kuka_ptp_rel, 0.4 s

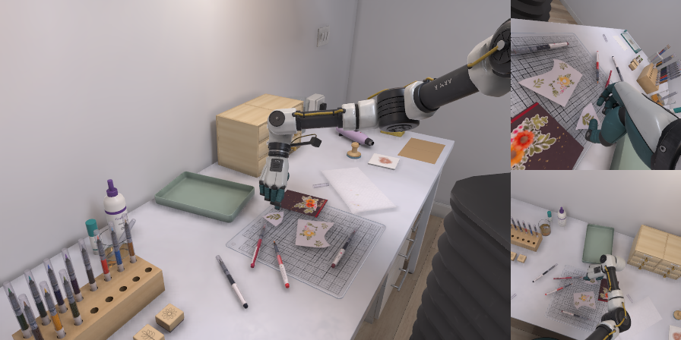R joints 8 53 65 90 -82 -92, 345 -518 51, -1 0 -100, 39 92 -1, 17, tips 17 24 106, 17 70 107, 6 43 74, -10 40 65, -22 39 59. Torso joints 395. Camera 582 357 648, -17 -87 -47, -98 19 0

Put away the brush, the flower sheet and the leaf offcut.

PTP_REL {A1 2.59, A2 -2.79, A3 -4.95, A4 -3.10, A5 -0.48, A6 -3.18}
GRIP(17.4)
SET_torso({t1 18.1})
